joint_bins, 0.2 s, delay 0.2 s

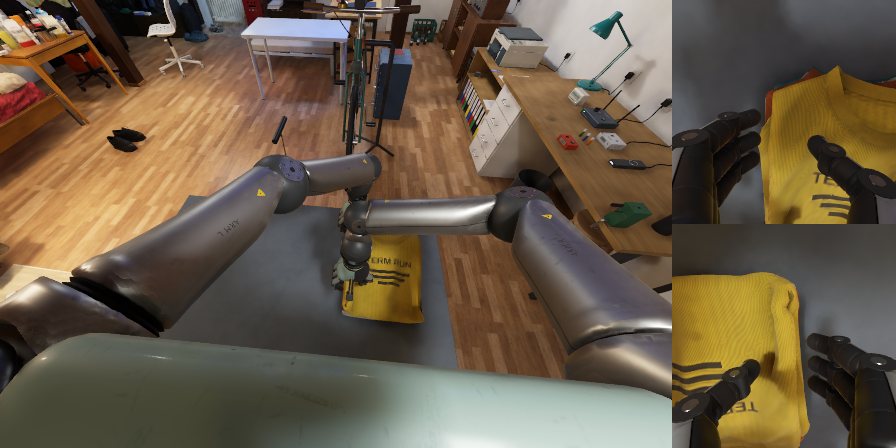R joints 71 14 -103 99 -75 -21 84, 400 -19 148, 0 0 -100, -1 100 0, 44, tips 0 -32 145, 23 30 147, 0 30 146, -23 30 147. L joints 79 -14 -129 35 -58 22 -122, 619 -20 143, 1 0 -100, -1 -100 0, 44, tips 0 32 145, 23 -30 147, 0 -30 147, -23 -30 147. Torso joints 920. Base. Head 5 55. Camera 129 6 856, 57 5 -82, 9 -100 0

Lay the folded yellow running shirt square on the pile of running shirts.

134 129 133 136 121 133 135 88 128 128 128 128 128 128 128 128 128 128 128 128 137 133 133 142 124 126 132 89 128 128 128 128 128 128 128 128 128 128 128 128 113 128 128 128 128 128
